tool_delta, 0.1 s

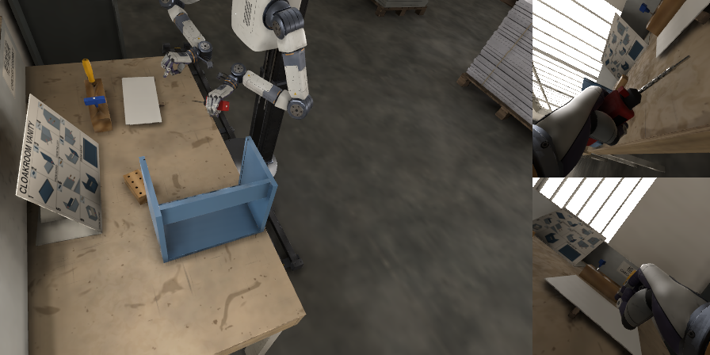R -313 916 1305, -56 71 -43, -56 -71 -43, 0, tips 21 44 80, 17 48 124, 6 43 74, -10 40 66, -22 39 60. L -76 972 1143, -3 82 -58, 70 43 57, 1, tips 13 -36 121, 20 -56 123, 5 -47 121, -12 -50 120, -27 -83 109. Base. Camera 1888, 13 76 63, 99 -16 0

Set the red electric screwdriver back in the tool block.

R501500500500500500500t500500500i500500500m500500501r500500500l500500500 L499500500500501500499t502475490i500513495m500500500r500501499l500500500 B495464454
